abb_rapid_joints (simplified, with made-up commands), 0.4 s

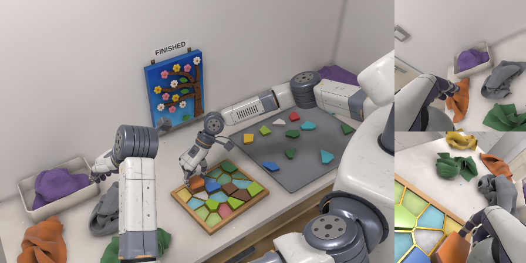R joints 73 25 -97 67 108 -42 -45, 613 -43 55, -1 0 -100, 27 96 0, 30, tips 15 16 124, 15 77 125, 7 45 63, -10 43 56, -22 42 51. L joints 67 53 -40 110 59 -97 40, 565 285 358, 0 0 -100, -100 0 0, 96, tips 15 12 123, 21 -106 124, 4 -106 125, -12 -107 122, -28 -104 102. Torso joints 748. Base. Camera 13 650 1028, 49 -59 -63, -79 -61 -5
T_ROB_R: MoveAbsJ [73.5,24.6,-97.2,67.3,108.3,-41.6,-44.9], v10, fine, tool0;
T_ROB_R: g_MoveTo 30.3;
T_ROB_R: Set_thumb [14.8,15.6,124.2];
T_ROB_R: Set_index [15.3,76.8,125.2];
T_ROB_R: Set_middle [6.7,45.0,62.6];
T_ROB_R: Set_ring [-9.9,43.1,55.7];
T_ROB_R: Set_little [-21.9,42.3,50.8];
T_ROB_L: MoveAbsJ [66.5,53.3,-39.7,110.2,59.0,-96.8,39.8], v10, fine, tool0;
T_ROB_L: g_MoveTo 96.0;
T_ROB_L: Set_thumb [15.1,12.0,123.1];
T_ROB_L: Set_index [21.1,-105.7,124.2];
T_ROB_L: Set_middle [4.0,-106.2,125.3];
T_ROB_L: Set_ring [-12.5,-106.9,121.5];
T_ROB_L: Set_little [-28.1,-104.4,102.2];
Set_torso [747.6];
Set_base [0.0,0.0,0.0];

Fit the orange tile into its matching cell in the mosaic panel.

T_ROB_R: MoveAbsJ [72.8,24.1,-96.4,66.1,108.9,-42.3,-47.7], v20, fine, tool0;
T_ROB_R: g_MoveTo 14.9;
T_ROB_R: Set_thumb [15.8,27.9,122.3];
T_ROB_R: Set_index [16.4,65.0,123.3];
T_ROB_R: Set_middle [6.7,44.5,63.3];
T_ROB_R: Set_ring [-10.0,43.4,55.6];
T_ROB_R: Set_little [-21.6,42.3,50.8];
T_ROB_L: MoveAbsJ [66.5,53.3,-39.7,110.2,59.1,-96.7,39.8], v10, fine, tool0;
Set_base [0.0,-0.1,0.0];
